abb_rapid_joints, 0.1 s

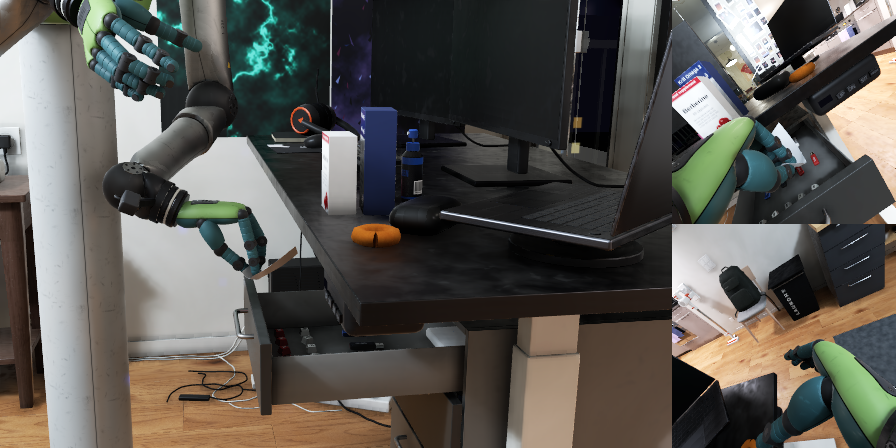R joints 3 16 -27 132 -8 -72 111, 498 -85 985, 58 68 -44, 66 -71 -24, 96, tips 15 -12 123, 21 106 124, 4 106 125, -13 107 122, -28 104 102. L joints 3 5 -59 79 121 95 -67, 392 92 676, 39 31 -87, -56 -67 -49, 0, tips 15 -42 124, 22 -51 126, 3 -48 125, -12 -47 122, -28 -49 110. Camera 1266 -556 990, -71 67 -22, 68 73 1
T_ROB_R: MoveAbsJ [3.3,16.1,-26.6,132.0,-8.4,-71.8,111.0], vmax, fine, tool0;
T_ROB_R: g_MoveTo 96.0;
T_ROB_R: Set_thumb [14.9,-12.0,123.1];
T_ROB_R: Set_index [21.1,105.6,124.2];
T_ROB_R: Set_middle [3.9,106.3,125.3];
T_ROB_R: Set_ring [-12.6,106.7,121.6];
T_ROB_R: Set_little [-28.1,104.4,102.2];
T_ROB_L: MoveAbsJ [2.5,5.0,-58.9,79.1,120.7,95.4,-66.6], vmax, fine, tool0;
T_ROB_L: g_MoveTo 0.0;
T_ROB_L: Set_thumb [14.9,-41.6,124.4];
T_ROB_L: Set_index [22.3,-51.1,125.9];
T_ROB_L: Set_middle [3.0,-48.2,125.3];
T_ROB_L: Set_ring [-12.5,-46.6,121.5];
T_ROB_L: Set_little [-27.9,-49.4,109.7];

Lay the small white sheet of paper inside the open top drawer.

T_ROB_L: MoveAbsJ [2.9,7.5,-55.3,76.2,125.7,88.6,-64.3], vmax, fine, tool0;
T_ROB_L: Set_thumb [16.7,-57.1,118.1];
T_ROB_L: Set_index [20.4,-40.8,121.7];
T_ROB_L: Set_middle [4.0,-43.2,122.7];
T_ROB_L: Set_ring [-12.5,-46.5,121.5];
T_ROB_L: Set_little [-27.5,-50.1,109.6];
